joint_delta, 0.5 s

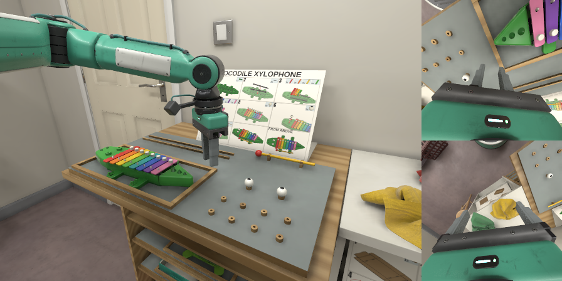R joints 102 37 -86 99 -79 100 -110, 577 -154 281, 0 0 -100, 10 100 0, 110. L joints 94 58 -105 112 88 -78 37, 533 296 85, 0 0 -100, 30 96 0, 32. Torso joints 636. Base. Camera 197 -109 336, 60 71 -36, 76 -65 -4

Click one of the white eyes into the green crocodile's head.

L489437514467504496314500 B500500500
